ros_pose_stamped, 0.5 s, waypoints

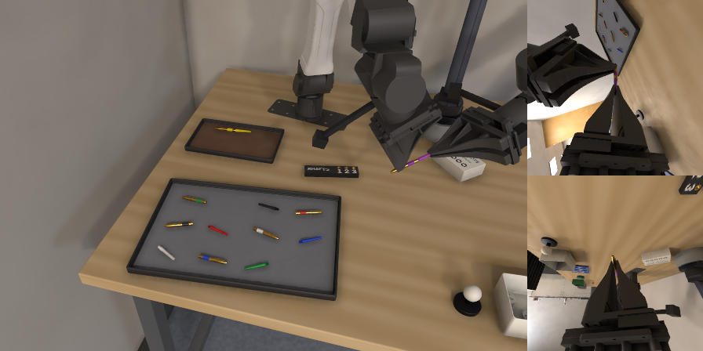R 318 -46 915, -20 51 -84, -84 -53 -12, 5. L 280 6 936, 69 -59 -43, -17 45 -88, 3. Camera 958 11 1398, -69 -33 -64, -43 90 0
right_pose: {position: {x: 0.3175, y: -0.0455, z: 0.9154}, orientation: {x: -0.848, y: 0.447, z: 0.217, w: 0.186}}
right_gripper: {position: 0.0055}
left_pose: {position: {x: 0.2800, y: 0.0059, z: 0.9356}, orientation: {x: -0.262, y: 0.804, z: -0.456, w: 0.278}}
left_gripper: {position: 0.0034}

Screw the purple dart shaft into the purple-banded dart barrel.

right_pose: {position: {x: 0.3168, y: -0.0447, z: 0.9158}, orientation: {x: -0.847, y: 0.446, z: 0.219, w: 0.187}}
right_gripper: {position: 0.0006}
left_pose: {position: {x: 0.2804, y: 0.0078, z: 0.9361}, orientation: {x: 0.201, y: 0.783, z: -0.343, w: 0.478}}
left_gripper: {position: 0.0000}
